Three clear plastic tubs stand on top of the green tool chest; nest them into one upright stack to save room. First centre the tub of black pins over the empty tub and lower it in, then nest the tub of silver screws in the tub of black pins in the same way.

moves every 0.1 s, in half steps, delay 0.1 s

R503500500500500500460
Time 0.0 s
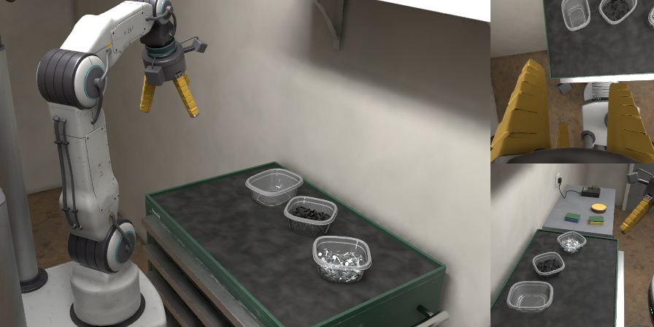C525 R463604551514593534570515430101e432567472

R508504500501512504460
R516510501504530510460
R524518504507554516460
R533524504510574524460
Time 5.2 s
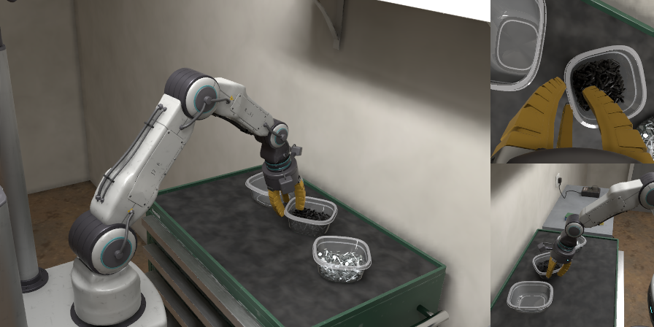C525 R534677569526594523593483466033e476586517

hold
hold
hold
hold
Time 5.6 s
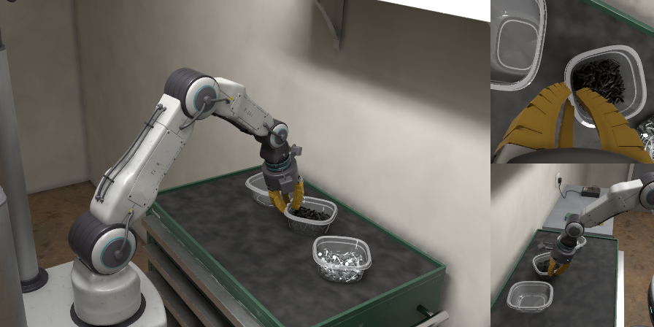C525 R534677569526594523593483466011e476586517

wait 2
R499500487492478497500
R496500473482454496500
R496500465477440494500
R500500463477434494497
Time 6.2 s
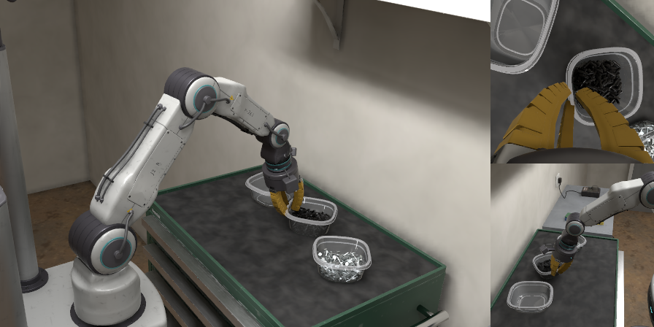C525 R534677566523595520597478490011e476585516

R504500465479438496506
R507500467482448499490
R506500480489470500500
R503500492497490500500
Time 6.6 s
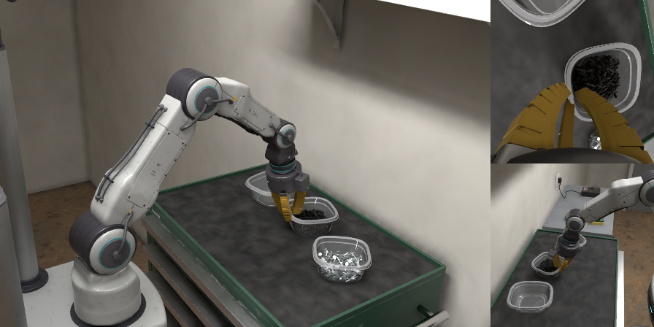C525 R534677559518597514591478534009e477585514

hold
hold
R501500499500500500500
R501498499
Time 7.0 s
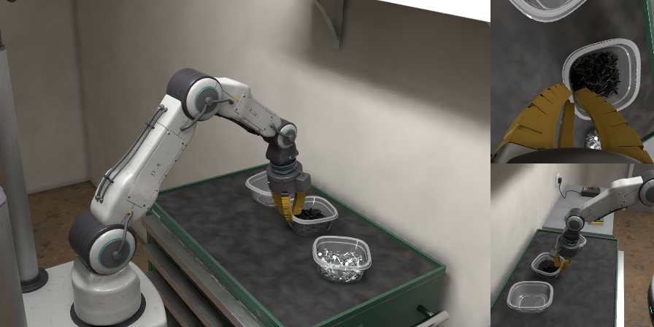C525 R534677558518597514591478536007e478585514

R501490499501496496500
R503482497506494492500
R503474494506492489500
R504468493506490486500
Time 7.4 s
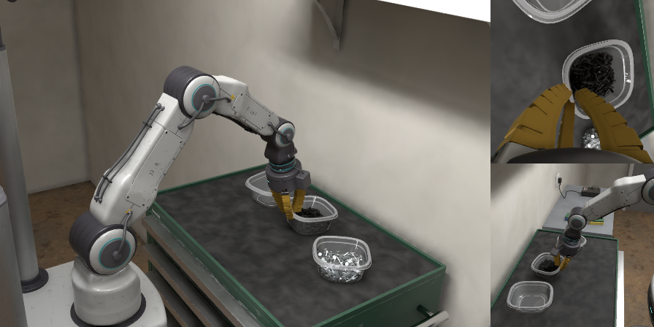C525 R535675558522596517589473538007e476584513

R504464493507490484500
R504462493506490486500
R506458494506492489500
R504454496503496492500
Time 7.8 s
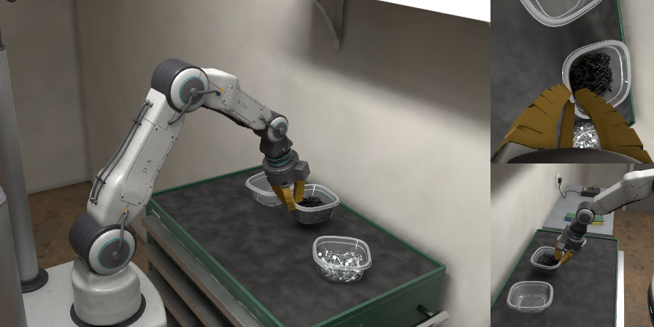C525 R535667557530593523582463543007e471579508

R503458497501498496500
R501470499
R501484499
hold
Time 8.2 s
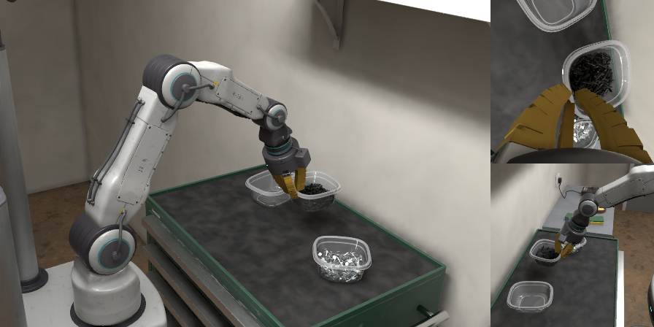C525 R536659557532592524580460544007e468576505

hold
R501498499501500499500
hold
hold
R492498514500496500500
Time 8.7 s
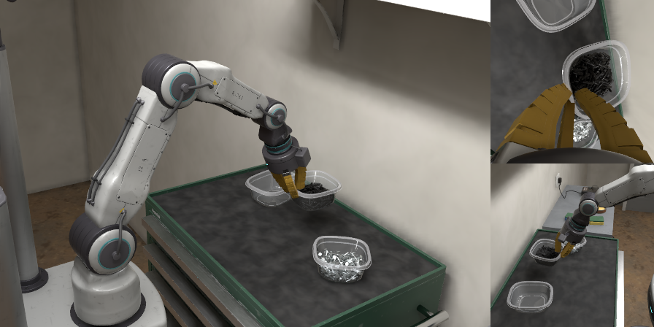C525 R536659557533591524580460544007e467576505

R483496531500492500500
R476494547500488500500
R469492557499486501500
R465494564500486503500
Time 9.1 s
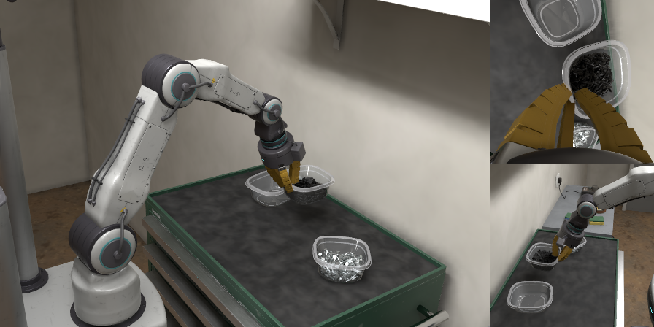C525 R531658565530592526577461550007e467577507

R463496568501486501500
R462500569500484500500
R462502569499484501500
R466504562499486501500
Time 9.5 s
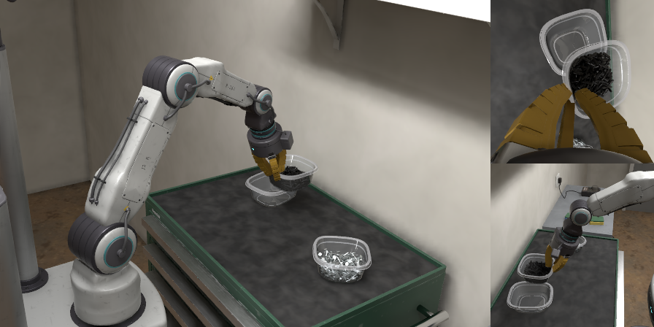C525 R523658579526592528571462559007e466579514

R470504552501490501500
R479504538503494500500
R486502523500494500500
R492500511500496500500
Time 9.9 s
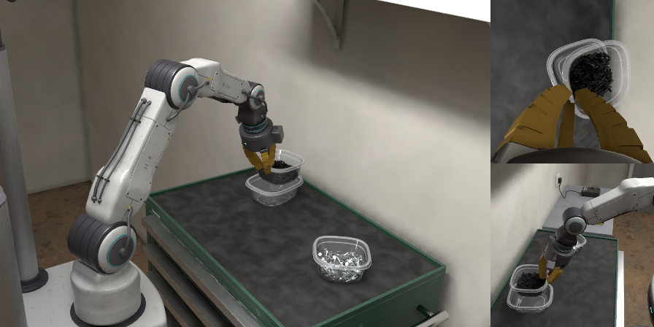C525 R518659590523593530567463564007e466582521

R497500506
hold
hold
hold
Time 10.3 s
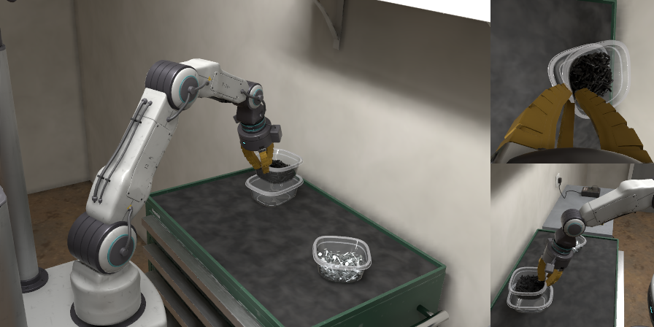C525 R517659592522593530567463565007e466583522

hold
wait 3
R503496497
hold
hold
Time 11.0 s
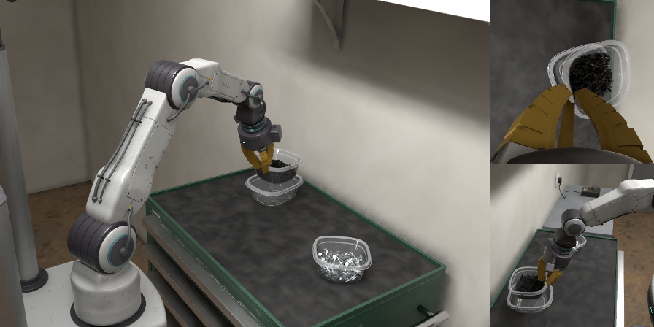C525 R517659591522593530567463565007e466583522

hold
R501512499500498500500
R503526500
R503534500501498499500
R501534499501498499500
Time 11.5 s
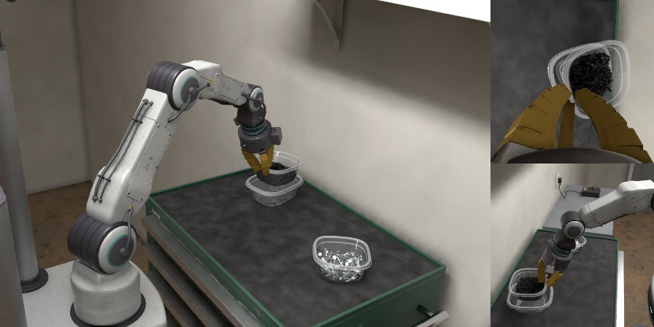C525 R517662592522593529566464566007e467584523

R500528497
R501522499
R500520497
R500516497
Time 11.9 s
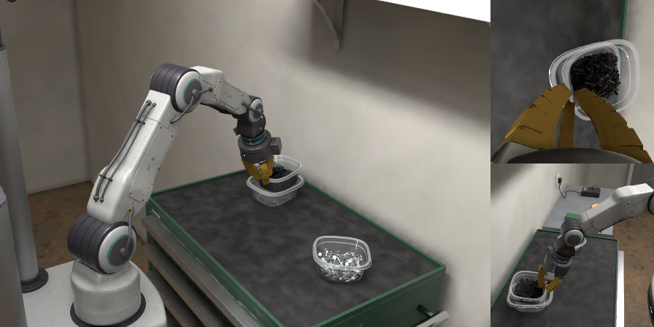C525 R518669592522593530565463566006e468586524

R499508499
hold
R501500499
hold
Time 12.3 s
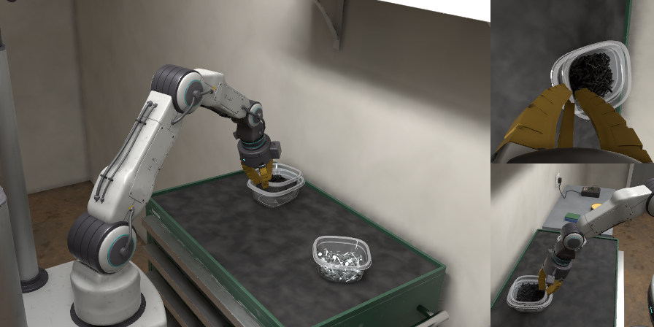C525 R517671592522593530565463566007e468586525

hold
R503500497500500500511
hold
hold
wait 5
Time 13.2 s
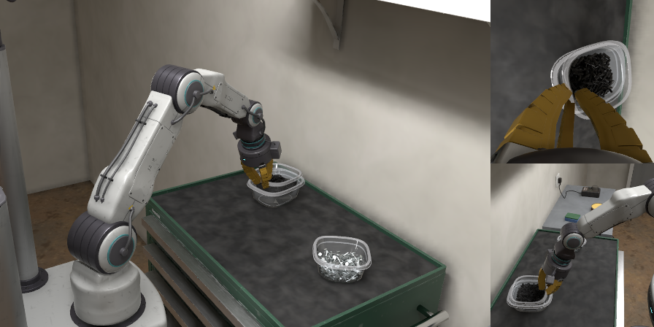C525 R517671592522593530565463566007e468586525

hold
R500500497
R500500497500500500514
R500498497
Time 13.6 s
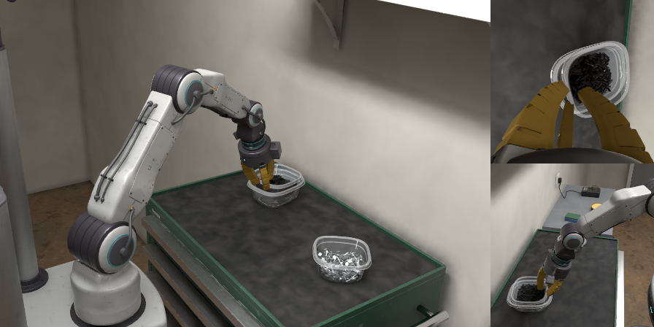C525 R518671592522593530565463566019e468586525

R499496496
R497488494
R496480493
R496474493499500501500
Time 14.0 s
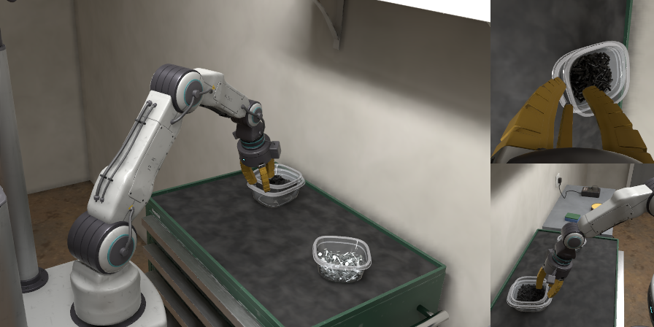C525 R517670591522593530565463566035e468586524

R497474492
R499474493499500501500
R499474493499500501500
R497476494497500503500
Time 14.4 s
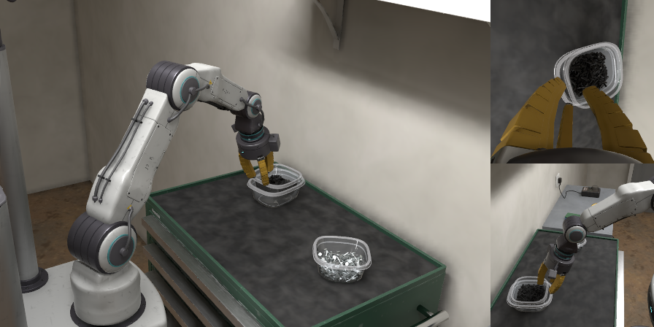C525 R516665590522593529566464566035e466584522

R497480494
R499486496
R500492497
hold
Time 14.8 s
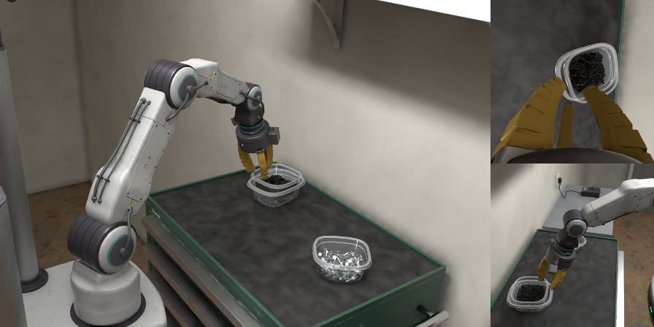C525 R515661589521594528566466567035e465583521

hold
R509496477500506500500
R516492453500512503500
R521488431501518501500
